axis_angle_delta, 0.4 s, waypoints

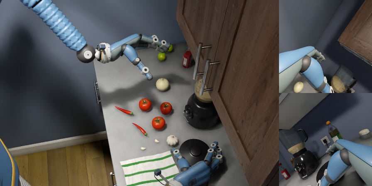R 971 -250 957, 47 81 -34, 88 -40 26, 154, tips 28 -24 194, 37 167 198, 7 168 200, -23 148 198. L 915 83 1249, 65 -66 -38, -75 -65 -13, 154, tips 27 18 196, 37 -167 198, 7 -168 200, -22 -168 194. Camera 425 -872 2362, 24 57 -78, 92 -39 0

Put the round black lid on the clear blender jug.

right position: -0.4 0.1 0.2; rotation: -0.21 0.85 0.48 0.3; thumb: 0.0 0.0 0.1; index: 0.0 0.0 0.0; middle: 0.0 0.0 0.0; ring: 0.0 0.2 0.0
left position: 0.0 0.0 0.0; rotation: -0.95 -0.22 0.21 0.3; thumb: 0.0 0.0 0.0; index: 0.0 0.0 0.0; middle: 0.0 -0.1 0.0; ring: 0.0 0.0 0.0
